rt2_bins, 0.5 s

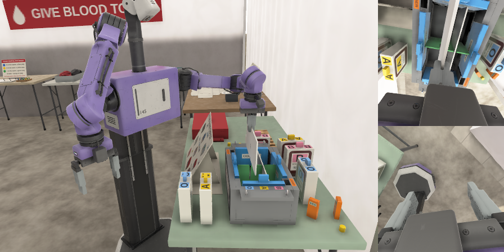R 374 -406 323, 0 0 -100, 0 -100 0, 94. L 504 205 322, -1 0 -100, 78 63 0, 3. Base. Camera 1016 -671 724, -66 66 -36, 72 69 -5

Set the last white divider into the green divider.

0 128 128 128 128 128 128 0 128 128 97 128 128 128 254 128 128 128
